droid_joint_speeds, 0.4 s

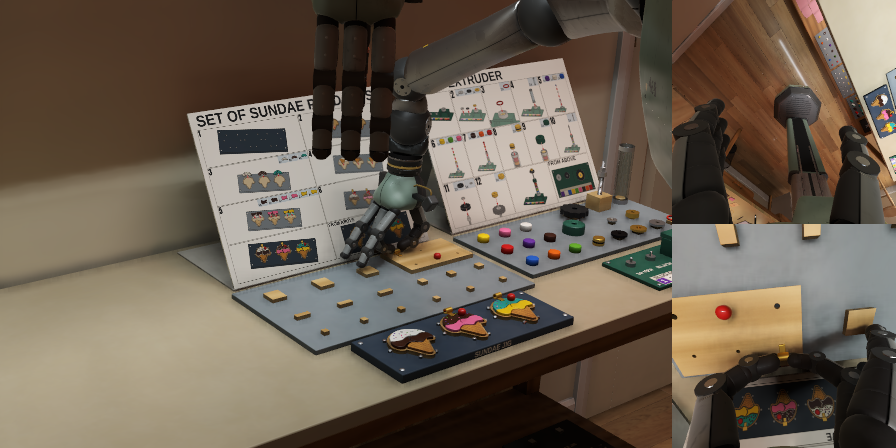R joints 45 72 -78 50 -56 13 31, 379 -701 21, 4 4 -100, 79 61 6, 7, tips 0 -14 129, 23 92 137, 0 11 131, -23 92 137. L joints 153 32 -127 114 -72 47 -108, 449 185 507, 0 0 -100, 0 -100 0, 126, tips 0 76 145, 23 -74 147, 0 -74 147, -23 -74 147. Torso joints 810. Base. Camera 434 1120 765, 3 -93 -36, -100 -4 4

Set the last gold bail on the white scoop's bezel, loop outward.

[0.01, 0.02, 0.01, 0.03, -0.02, -0.01, 0.01, 1.00, 0.000, 0.000, 0.000, 0.000, 0.000, 0.000, 0.000, 0.000, 0.000, 0.000, 0.000, 0.000, 0.00, 0.00, 0.00, 0.00, 0.00, 0.00, 0.00, 0.00, 0.000, 0.000, 0.000, 0.000, 0.000, 0.000, 0.000, 0.000, 0.000, 0.000, 0.000, 0.000, 0.000, 0.000, 0.000, 0.000]
